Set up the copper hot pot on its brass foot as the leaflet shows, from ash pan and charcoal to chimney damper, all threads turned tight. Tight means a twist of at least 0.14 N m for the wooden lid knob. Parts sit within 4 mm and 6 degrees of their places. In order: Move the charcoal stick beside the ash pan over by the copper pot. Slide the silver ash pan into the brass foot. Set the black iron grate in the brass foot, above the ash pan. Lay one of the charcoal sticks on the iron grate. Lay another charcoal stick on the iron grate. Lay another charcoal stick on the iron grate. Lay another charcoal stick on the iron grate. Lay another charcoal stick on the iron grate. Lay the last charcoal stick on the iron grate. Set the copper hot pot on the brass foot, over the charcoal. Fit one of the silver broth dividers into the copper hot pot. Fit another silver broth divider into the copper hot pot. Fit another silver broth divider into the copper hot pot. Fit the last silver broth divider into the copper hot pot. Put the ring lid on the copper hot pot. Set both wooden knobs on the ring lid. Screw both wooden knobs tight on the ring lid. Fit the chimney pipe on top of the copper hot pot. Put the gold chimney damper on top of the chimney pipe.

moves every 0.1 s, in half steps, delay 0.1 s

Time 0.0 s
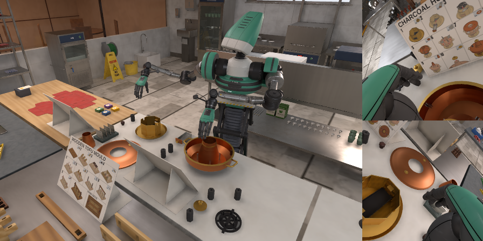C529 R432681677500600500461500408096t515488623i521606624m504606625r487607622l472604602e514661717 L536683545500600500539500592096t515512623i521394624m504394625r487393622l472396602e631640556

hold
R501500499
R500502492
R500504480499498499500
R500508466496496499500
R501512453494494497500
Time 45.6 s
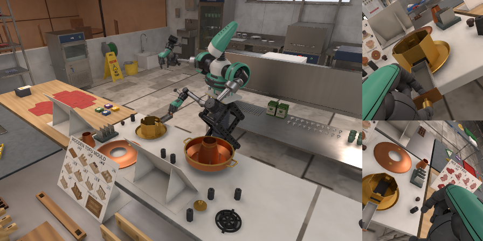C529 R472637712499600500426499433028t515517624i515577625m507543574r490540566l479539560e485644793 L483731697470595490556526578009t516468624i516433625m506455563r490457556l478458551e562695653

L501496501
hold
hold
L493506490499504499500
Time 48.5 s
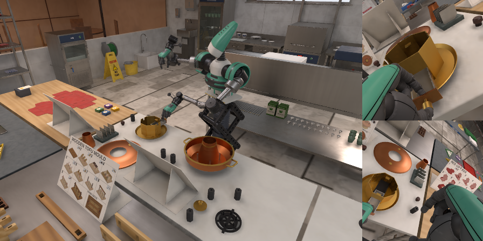C529 R472637712499600500426499433028t515517624i515577625m507543574r490540566l479539560e485644793 L469734680472596492560524577010t515469624i515434625m506455563r490457556l478458551e562691646

L479498471
L483498478
L490498487
hold
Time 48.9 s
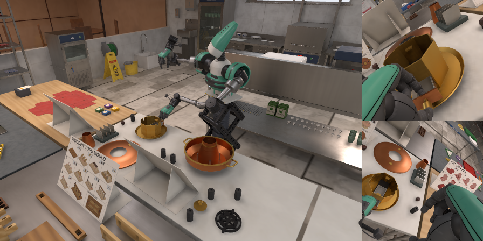C529 R472637712499600500426499433028t515517624i515577625m507543574r490540566l479539560e485644793 L464734673472596492560524577010t515469624i515434624m506455563r490457556l478458551e562689645

hold
L501498501500500500500t500486496i502513496
L501496501t500495499i501505499
Lt500501500i500499500
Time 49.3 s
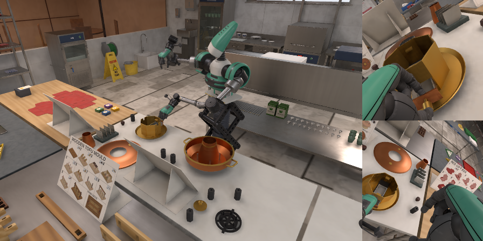C529 R472637712499600500426499433028t515517624i515577625m507543574r490540566l479539560e485644793 L464734673472596492560524577010t515469624i515434624m506455563r490457556l478458551e561689645

L500492500t500502500i500499500
L501476501t500502500i500499500e494488492
L506462506497500500500t500502500i500498500
L514472522489498497500t500506500i500496500m500500502r500501501l500501501
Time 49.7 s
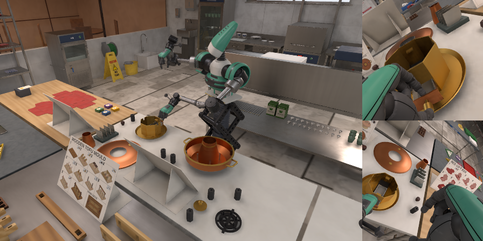C529 R472637712499600500426499433028t515517624i515577625m507543574r490540566l479539560e485644793 L464732673472596492560524577013t515472624i515432625m506455563r490457556l478458551e561688644

L526496539479496496500t500506500m500501506r500501502
L532518551472494495500t500505500r500502506l501502505
L530532546472492495500t500503500m500500506r500501504l501501504
L517540528482494499500m500500506r500503504l501502506
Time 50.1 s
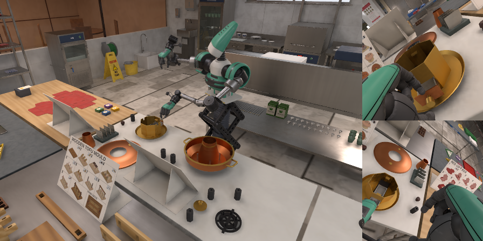C529 R472637712499600500426499433028t515517624i515577625m507543574r490540566l479539560e485644793 L468730679475595480559532574020t515477624i515428625m506456568r490458558l478459552e558688649

L503542506492498500500m500500502r500501505
L491530486m500500502l500501504
L483512478m500500502l500500502
L479500471r500500502e493488490
